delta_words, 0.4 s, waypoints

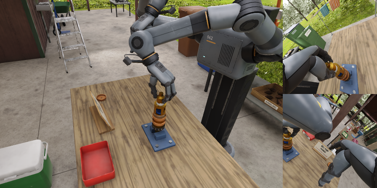R 3 286 775, 0 100 0, -84 0 -54, 71, tips 17 -13 122, 29 105 124, 6 44 75, -13 40 67. L 76 404 548, 0 100 -1, -83 0 55, 26, tips 15 -25 124, 25 -68 125, 6 -67 124, -14 -43 56. Base. Camera 625, 0 58 82, 100 -1 0

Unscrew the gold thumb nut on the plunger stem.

R right 1 close 1t500500500i500500500m500499500r500500500 L right 1 up 1 away 1 cw 32 open 11t501507500i501493500m500492500r500502504 B500500500
